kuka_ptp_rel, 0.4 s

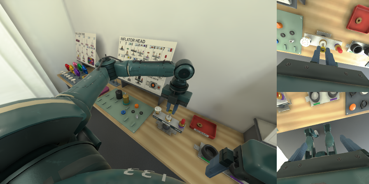R joints 99 33 -70 138 113 -101 108, 243 -99 215, 0 0 -100, 0 -100 0, 110. L joints 91 35 -84 104 92 -96 70, 437 114 141, 0 0 -100, 0 -100 0, 18. Torso joints 304. Base. Camera 98 53 480, 63 49 -60, 61 -79 0

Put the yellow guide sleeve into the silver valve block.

L: PTP_REL {A1 -1.66, A2 0.12, A3 -0.88, A4 0.26, A5 -1.77, A6 1.42, A7 -0.02}
L: GRIP(0.0)
